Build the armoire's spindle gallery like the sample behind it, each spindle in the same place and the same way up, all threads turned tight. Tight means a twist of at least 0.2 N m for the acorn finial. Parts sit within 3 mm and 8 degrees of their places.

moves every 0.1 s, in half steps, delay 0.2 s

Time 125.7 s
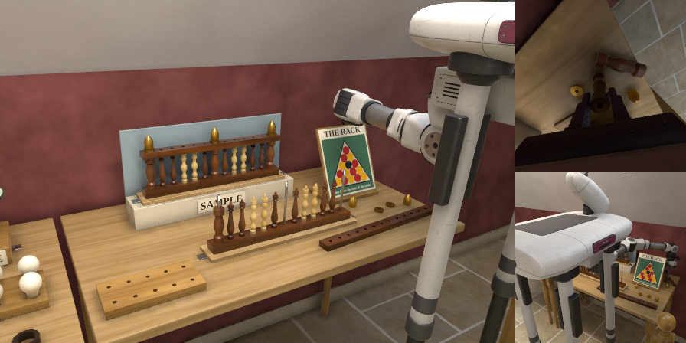C521 R594638645501599488599500512030e571567565

R494478497
R488460496
R475450491502504498500
R461452487
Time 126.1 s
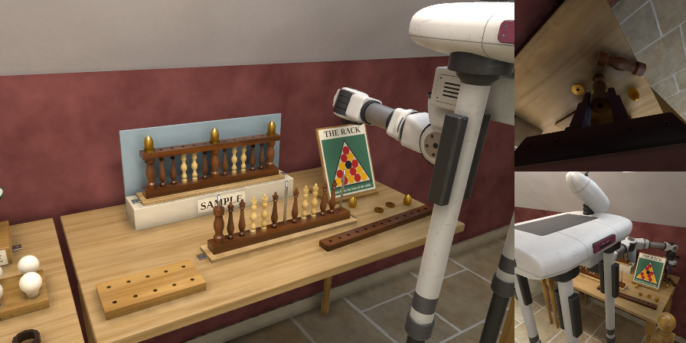C521 R593636644501599488599500512029e571566565

R452456483502506498500
R452460483502506498500
R452460483502506498500
R452462483502504498500
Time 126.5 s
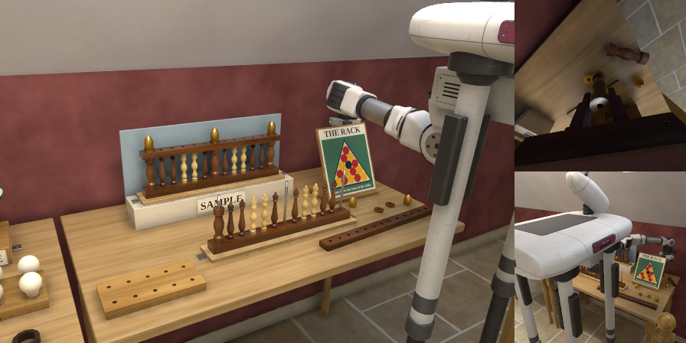C521 R585627642502599490600499509029e565560561

R452462483502504498500
R452464482502506498500
R452462482502506498500
R452462482502506498500
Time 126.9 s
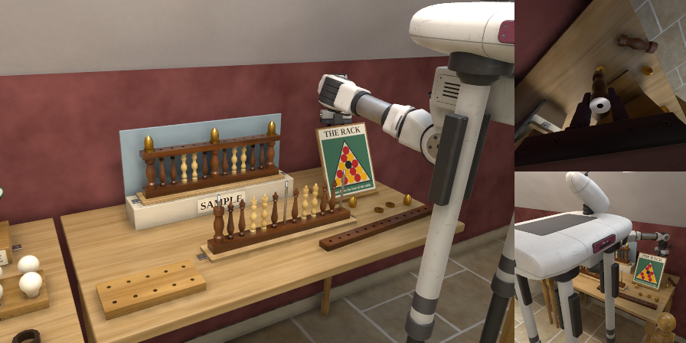C521 R576619639503600491600498505029e558556556

R453462478502506498500
R455462476502506500500
R455462474500506500500
R456464470500506500500
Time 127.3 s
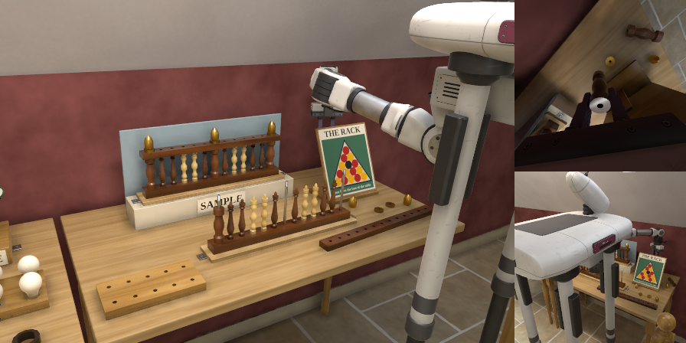C521 R566611634503600493600497501029e552552550

R456464466500506500500
R455462460502506500500
R449454445502508502500
R443448428501510504500
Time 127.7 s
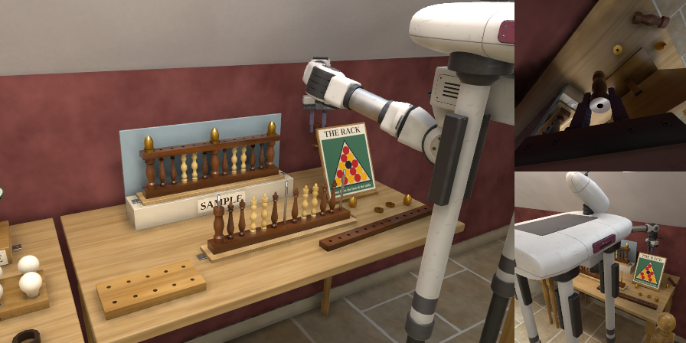C521 R557604628503600494600497496029e546547543

R443446414499512504500
R446448404497512504500
R451454399497512506500
R456460393497512506500
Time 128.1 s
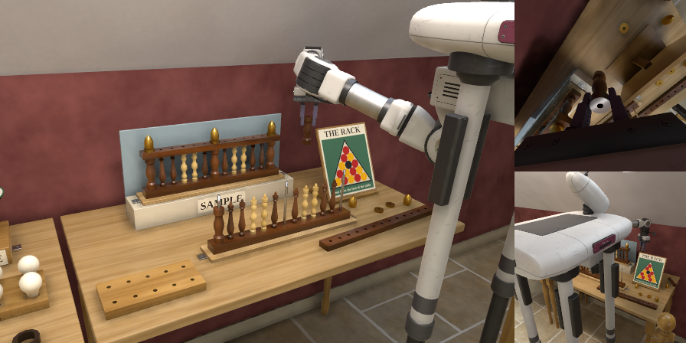C521 R546594613499600495599500489029e538541529

R460466392497514506500e469488397
R462472388496516503500e470502395
R463480386496516503500
R465486384496516501500
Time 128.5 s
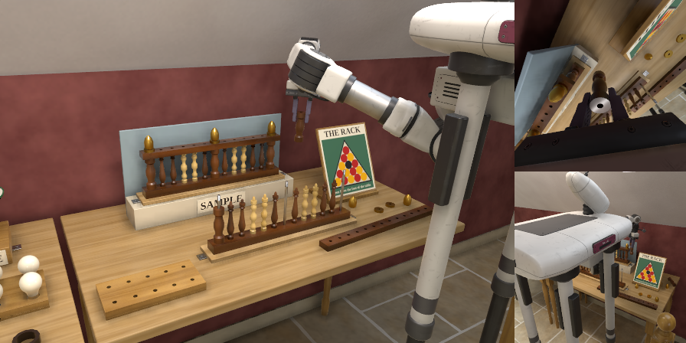C521 R537586592494600494598504480029e532534508

R467494383496518499500
R469500383496520499500
R471508383496520499500
R473512381496520497500
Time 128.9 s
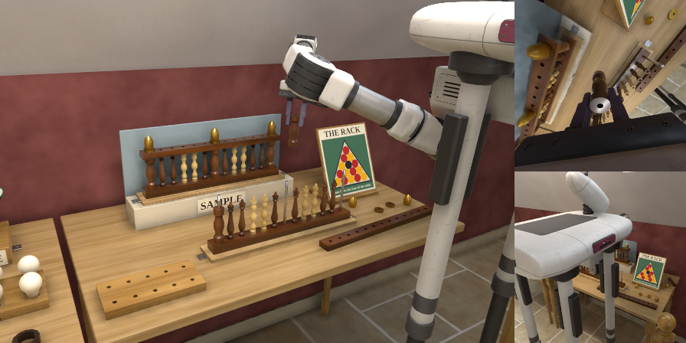C521 R530584568492599492594505468029e528534486

R475516382496520497500
R475516384496522497500e529512387
R477518384496522497500e535516392
R476518390496520497500e538520400
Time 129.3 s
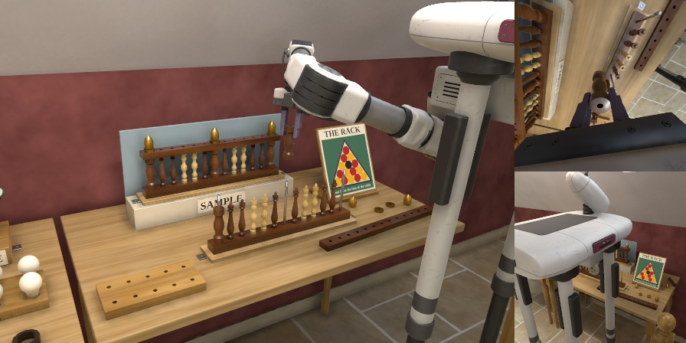C521 R524586545491599492589504454029e530537462

R481522413496514497500
R488524440496510497500
R494516471
R497508490
